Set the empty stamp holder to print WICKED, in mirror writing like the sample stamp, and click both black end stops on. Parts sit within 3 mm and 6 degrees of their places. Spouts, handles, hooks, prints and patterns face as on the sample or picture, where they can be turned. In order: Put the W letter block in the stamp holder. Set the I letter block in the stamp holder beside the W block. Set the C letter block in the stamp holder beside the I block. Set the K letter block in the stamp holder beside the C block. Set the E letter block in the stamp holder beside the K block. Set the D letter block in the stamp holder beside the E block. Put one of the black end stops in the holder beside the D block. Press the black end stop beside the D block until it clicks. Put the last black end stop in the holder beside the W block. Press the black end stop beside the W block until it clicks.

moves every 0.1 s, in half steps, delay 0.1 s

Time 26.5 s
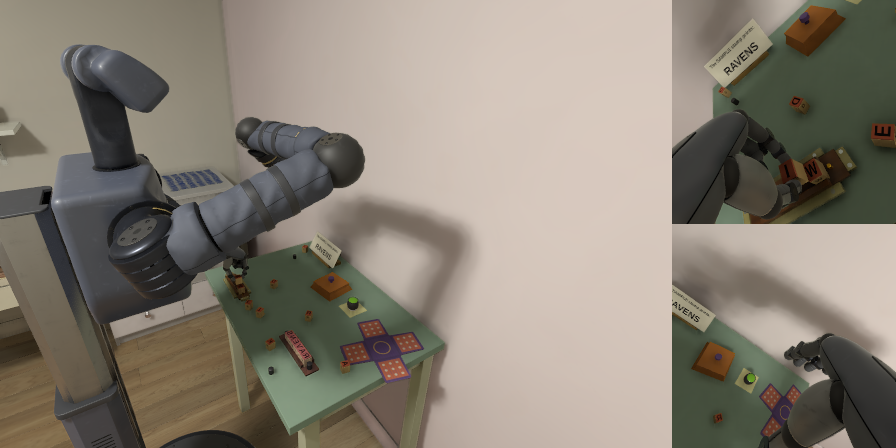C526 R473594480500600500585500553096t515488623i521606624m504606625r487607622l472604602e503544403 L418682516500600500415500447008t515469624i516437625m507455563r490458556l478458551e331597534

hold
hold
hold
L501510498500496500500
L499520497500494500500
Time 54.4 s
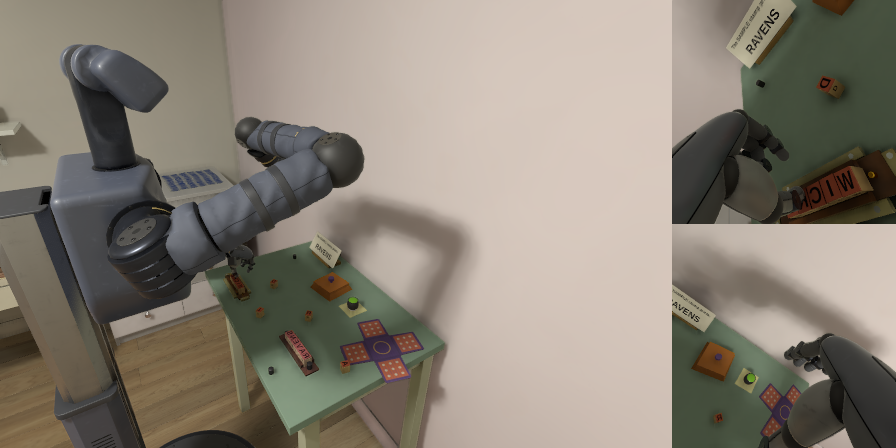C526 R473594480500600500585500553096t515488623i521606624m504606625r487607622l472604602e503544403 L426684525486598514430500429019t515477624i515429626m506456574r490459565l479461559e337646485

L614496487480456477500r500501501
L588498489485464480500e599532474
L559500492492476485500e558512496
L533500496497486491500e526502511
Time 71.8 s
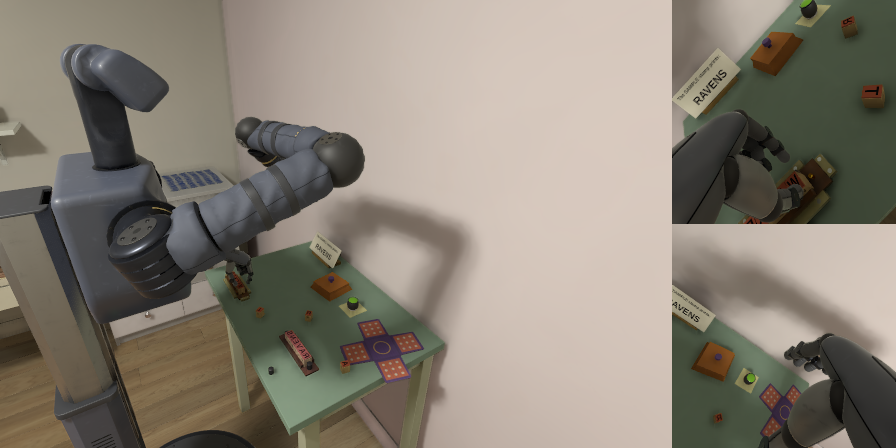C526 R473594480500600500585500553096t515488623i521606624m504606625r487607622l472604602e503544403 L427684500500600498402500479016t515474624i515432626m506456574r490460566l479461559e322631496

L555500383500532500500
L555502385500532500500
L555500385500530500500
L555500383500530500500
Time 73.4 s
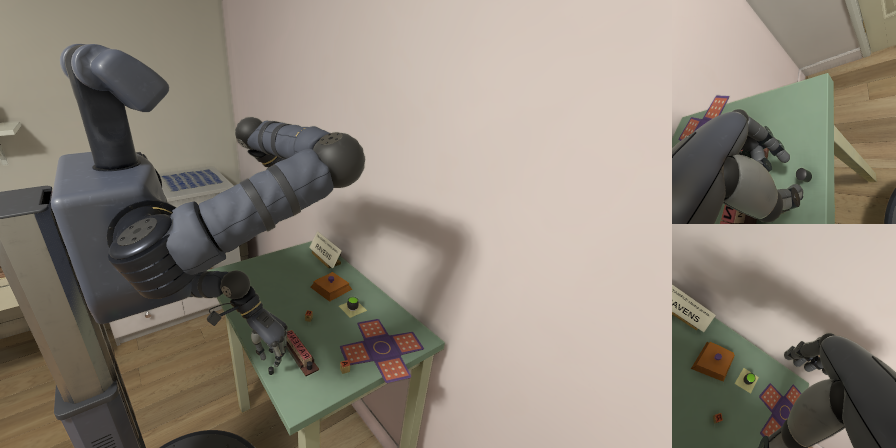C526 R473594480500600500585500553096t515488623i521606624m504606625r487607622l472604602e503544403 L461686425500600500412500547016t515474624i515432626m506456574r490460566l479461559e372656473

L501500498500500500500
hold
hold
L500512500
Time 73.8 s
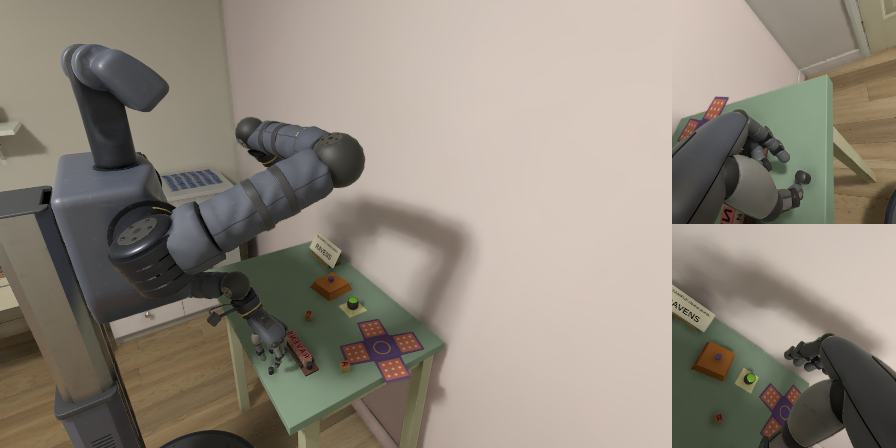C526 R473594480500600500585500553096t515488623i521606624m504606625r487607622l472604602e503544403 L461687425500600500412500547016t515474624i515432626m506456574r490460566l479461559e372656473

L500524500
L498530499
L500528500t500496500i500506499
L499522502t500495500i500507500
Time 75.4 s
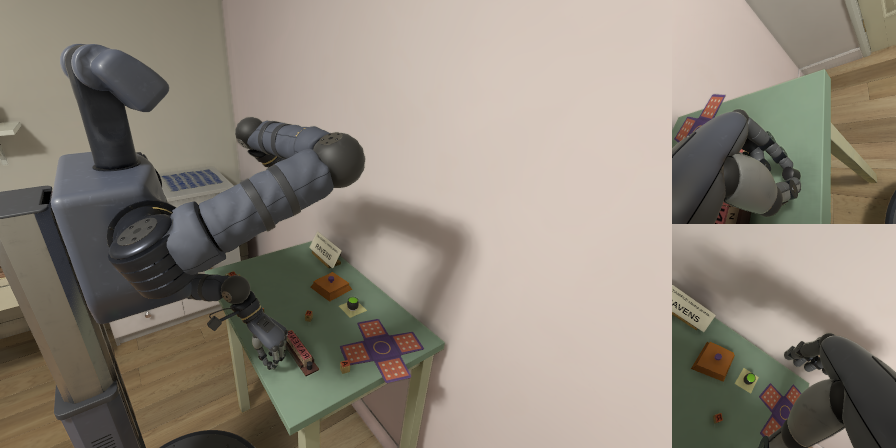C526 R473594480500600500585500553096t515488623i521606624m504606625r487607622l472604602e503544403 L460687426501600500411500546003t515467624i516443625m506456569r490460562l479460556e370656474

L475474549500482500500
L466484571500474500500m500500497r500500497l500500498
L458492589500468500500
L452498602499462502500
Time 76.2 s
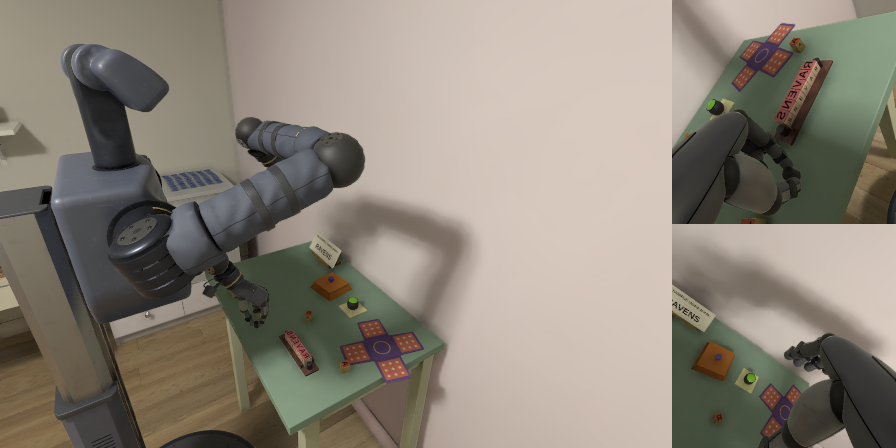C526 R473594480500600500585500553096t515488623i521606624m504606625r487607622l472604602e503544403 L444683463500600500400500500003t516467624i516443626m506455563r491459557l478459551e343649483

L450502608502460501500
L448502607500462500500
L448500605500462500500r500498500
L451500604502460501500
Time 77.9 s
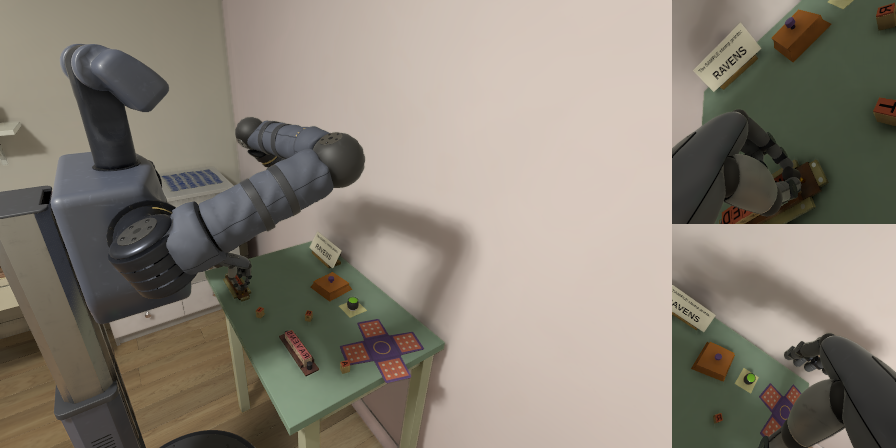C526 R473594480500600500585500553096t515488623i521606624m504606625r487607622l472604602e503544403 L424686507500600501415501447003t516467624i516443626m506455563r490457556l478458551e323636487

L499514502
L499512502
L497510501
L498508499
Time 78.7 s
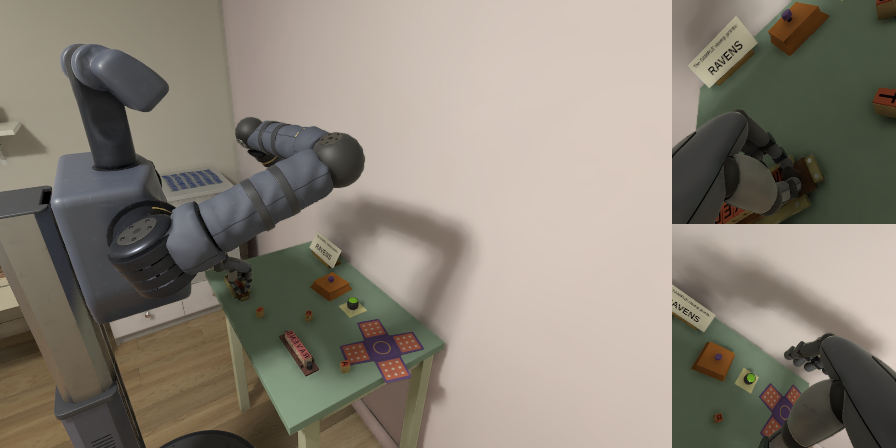C526 R473594480500600500585500553096t515488623i521606624m504606625r487607622l472604602e503544403 L423691508500600500415501447003t516467624i516443626m506455563r490457556l478458551e323636486

L500504500
hold
hold
hold
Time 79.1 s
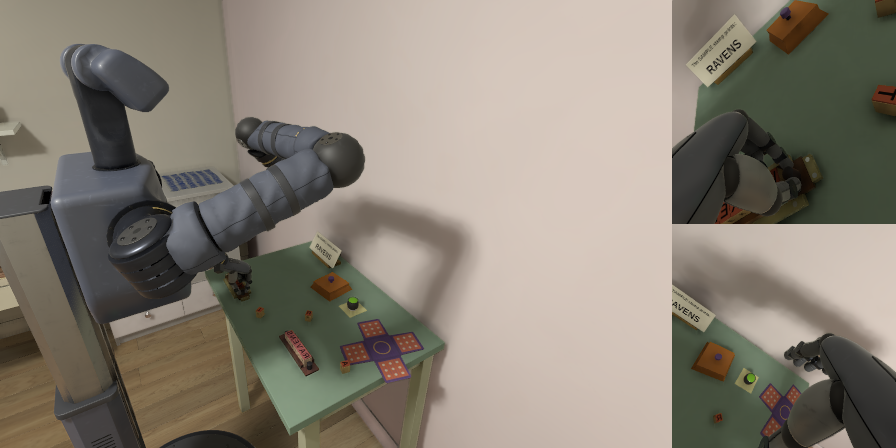C526 R473594480500600500585500553096t515488623i521606624m504606625r487607622l472604602e503544403 L424692508500600501415501447003t516467624i516443626m506455563r490457556l478458551e323636486

L500502500t500492498i501508497
L500504500t499500500i500501500
Lt500502500i500498500
Lt500503500i500497500
Lt500503500i499496500
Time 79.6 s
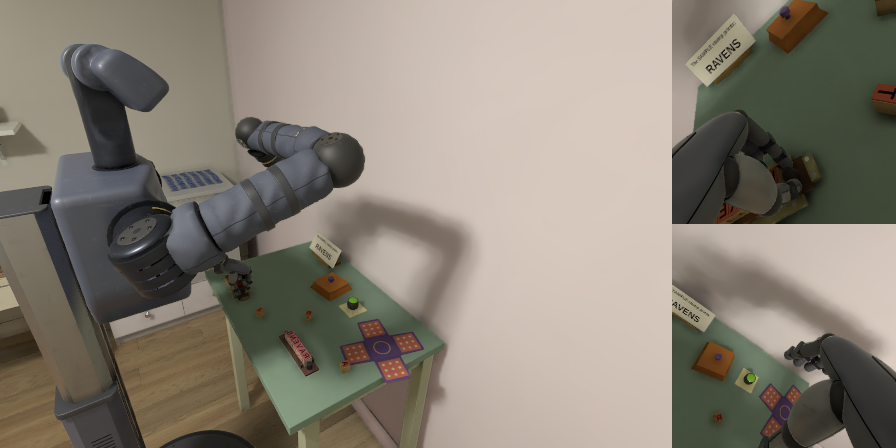C526 R473594480500600500585500553096t515488623i521606624m504606625r487607622l472604602e503544403 L424692508500600501415501447006t515469624i516441626m506455563r490457556l478458551e323636485

L500498500t500507500i499490500m500500502r500501502l500501501
L500492500t500505500m500501505r500502504l501503503
L500486500498500499500t500503500i500494500m500501504r500501503l501502505
L502480501494500498500m500501507r500501507
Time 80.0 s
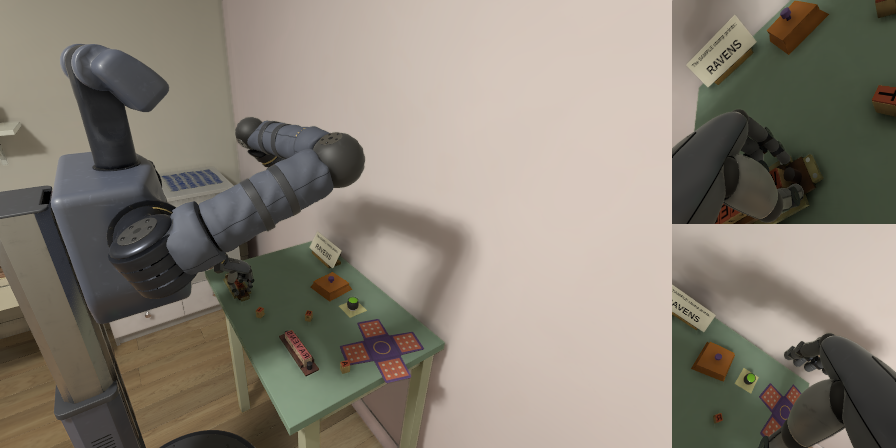C526 R473594480500600500585500553096t515488623i521606624m504606625r487607622l472604602e503544403 L424691508500600500415500447016t515475624i515431626m507456567r490459560l479461554e323636486

L503476503493500496500r500501505l500500502
L511482510495500496500m500500505r500501505l500499503
L518492514l500500503
L521500513m500500502
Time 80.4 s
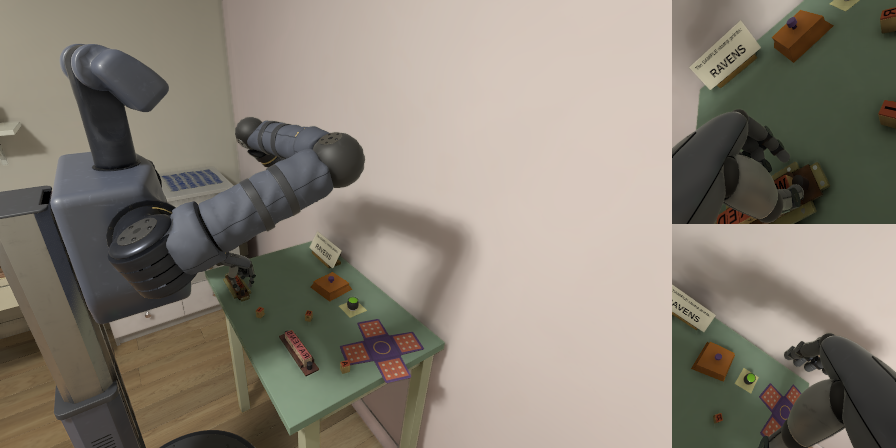C526 R473594480500600500585500553096t515488623i521606624m504606625r487607622l472604602e503544403 L426687510502600496415500447016t515475624i515431626m507457573r490460566l478460558e324636490

L516504509
L509506505l500500501
L503508503
L500512500
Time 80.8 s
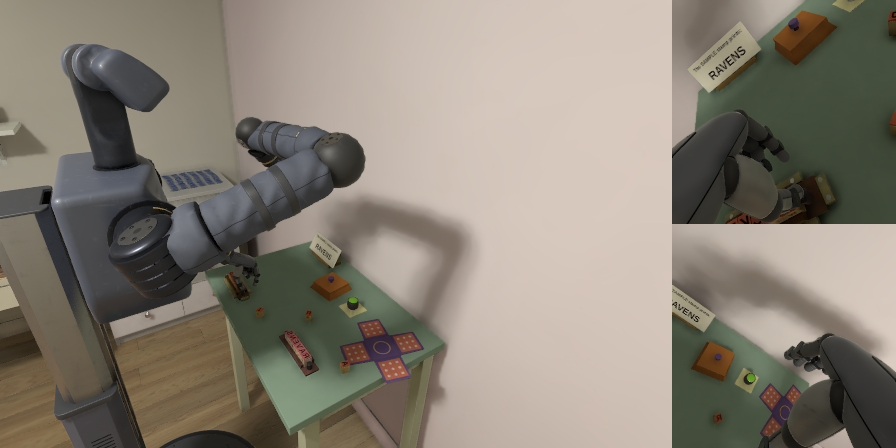C526 R473594480500600500585500553096t515488623i521606624m504606625r487607622l472604602e503544403 L428688511502600496415500447016t515475624i515431626m507457574r490460566l478461559e326637491

L498516499
L496522501
L494530500
L493536502
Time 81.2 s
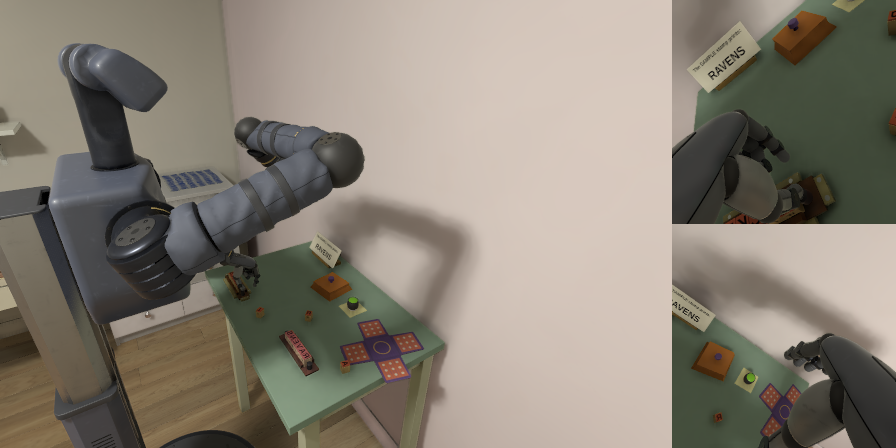C526 R473594479500600500585500553096t515488623i521606624m504606625r487607622l472604602e503544403 L428689510503600496415501447015t515474624i515431626m507457574r490460566l478461559e326637491

L493542502
hold
Lt500501502
Lt500502502
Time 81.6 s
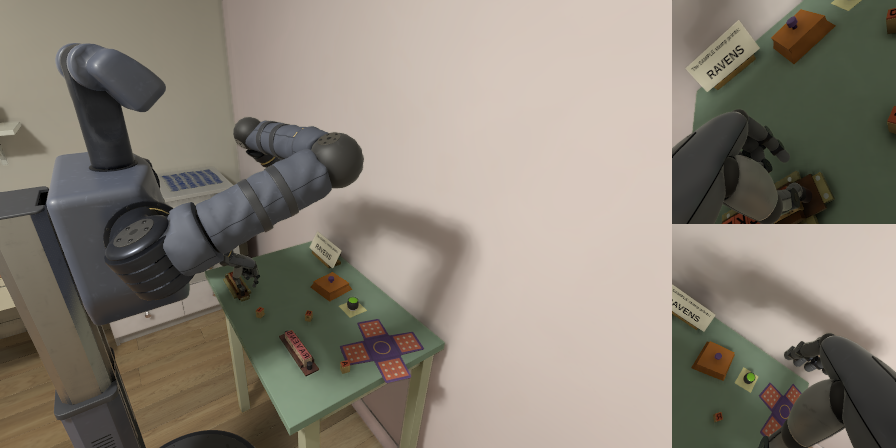C526 R473594479500600500585500553096t515488623i521606624m504606625r487607622l472604602e503544403 L428689510502600496415500447014t515473623i515431626m507457574r490460566l478461559e326637491

hold
Lt500508502i500496499
L493526502t500517502i500489499
L493508502t501520502
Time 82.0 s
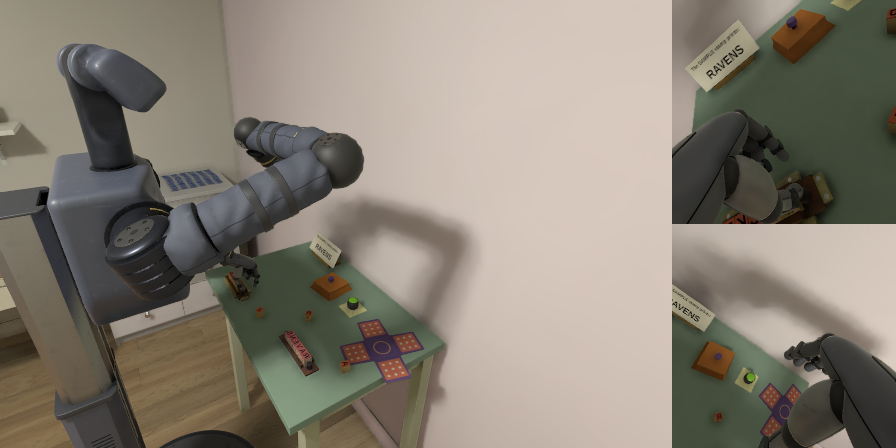C526 R473594479500600500585500553096t515488623i521606624m504606625r487607622l472604602e503544403 L428689511502600496415499447017t515474623i515427625m507457574r490460566l478461559e326637491

L495488503t500522501
L494466500t499520500
L494444506t499501499
L489438513t500494500
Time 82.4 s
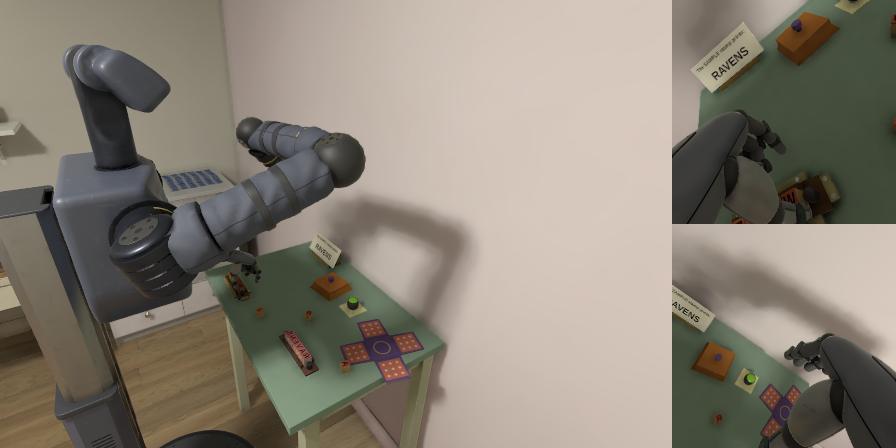C526 R473594480500600500585500553096t515488623i521606624m504606625r487607622l472604602e503544403 L427683512502600496415500447042t515495625i515420625m507457574r490460566l478461559e325635493

L482436530504500501500t500492500
L474434542
L470436547503500503500
L470442545503500503500t500499500
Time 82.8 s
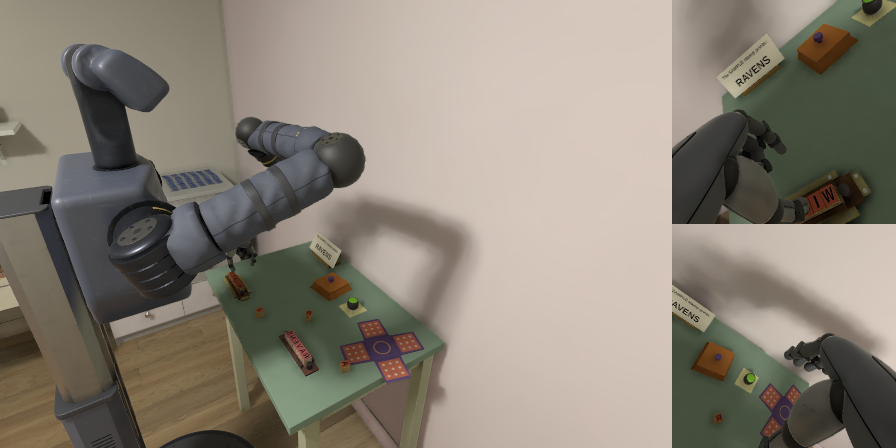C526 R473594480500600500585500553096t515488623i521606624m504606625r487607622l472604602e503544403 L421667521501600499415500447034t515488625i515420625m507457574r490460566l478461559e320627501

L476458534e480458529
L484472522502500501500e486470518
L491484514
L496492507
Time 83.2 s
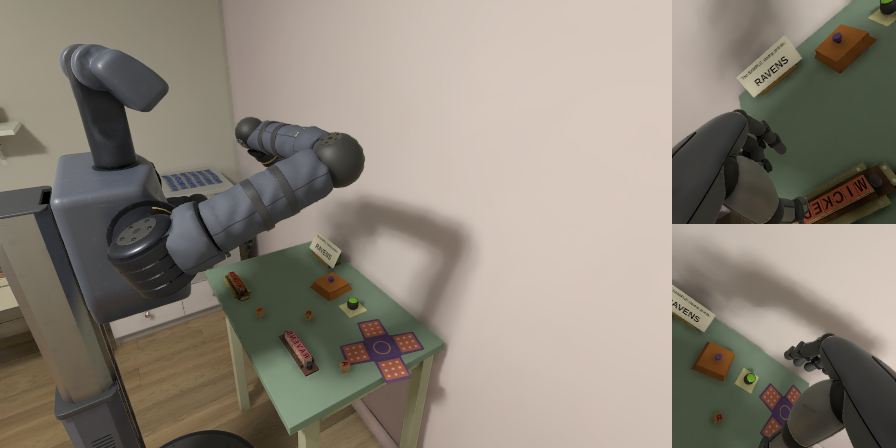C526 R473594480500600500585500553096t515488623i521606624m504606625r487607622l472604602e503544403 L418662525501600500415500447034t515487625i515420625m507457574r490460566l478461559e317620505

hold
hold
hold
hold
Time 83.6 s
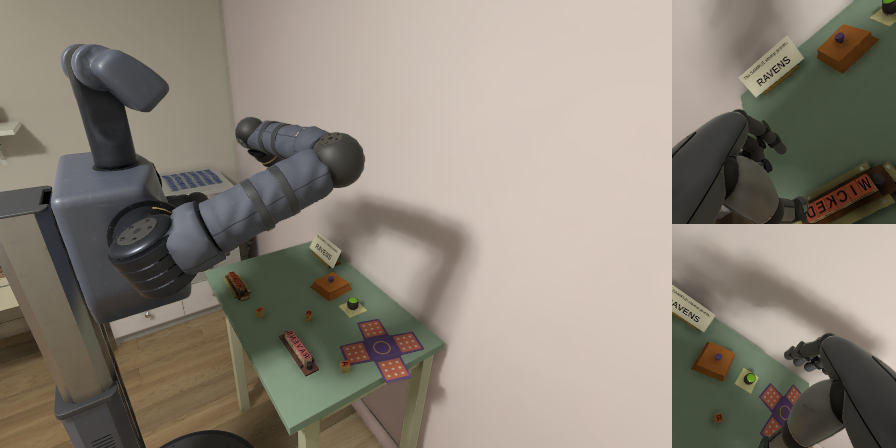C526 R473594480500600500585500553096t515488623i521606624m504606625r487607622l472604602e503544403 L418661526501600500415500447034t515487625i515420625m507457574r490460566l478461559e317620505

hold
hold
hold
L500500500
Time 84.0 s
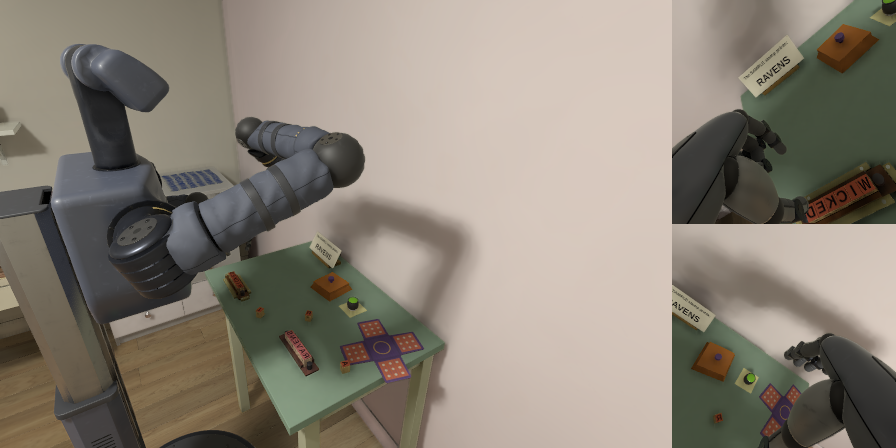C526 R473594480500600500585500553096t515488623i521606624m504606625r487607622l472604602e503544403 L418661526500600500415500447034t515487625i515420625m507457574r490460566l478461559e317620505

done
